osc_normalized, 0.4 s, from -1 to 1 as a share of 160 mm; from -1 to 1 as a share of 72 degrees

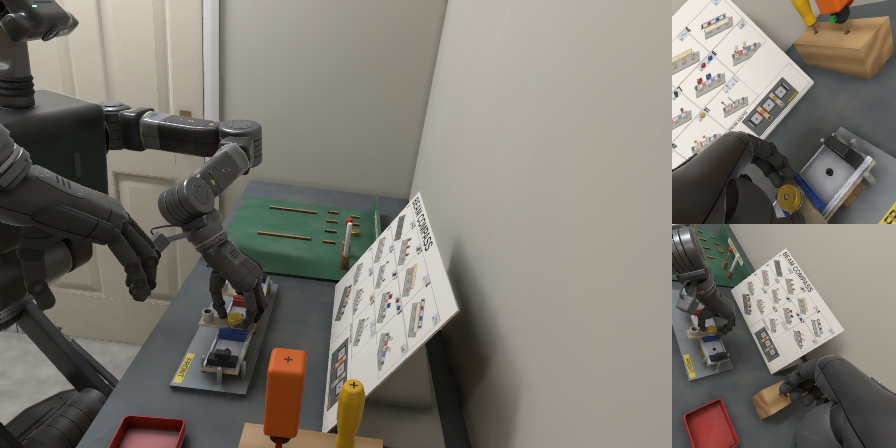R 518 -352 312, 0 0 -100, 64 77 0, 64, tips 14 7 124, 21 86 126, 4 87 126, -13 87 122, -27 89 109. L 521 -60 75, 0 1 -100, -100 1 0, 33, tips 15 -23 124, 24 -70 125, 6 -71 125, -10 -40 62, -22 -40 57. Base. Camera 846 -651 593, -23 87 -43, 94 31 11

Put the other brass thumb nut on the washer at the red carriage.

[0.000, 0.000, 0.000, 0.000, 0.000, 0.000, -0.33, 0.000, 0.000, 0.000, 0.000, 0.000, 0.000, 0.000, 0.000, 0.000, 0.000, 0.000, 0.000, 0.000, 0.000, 0.000, -0.006, 0.048, 0.131, -0.003, 0.000, 0.007, 0.24, -0.001, 0.013, 0.000, 0.000, -0.012, 0.000, 0.000, -0.017, 0.000, 0.001, -0.001, 0.010, -0.003, 0.001, 0.008, 0.000, 0.000, 0.000]
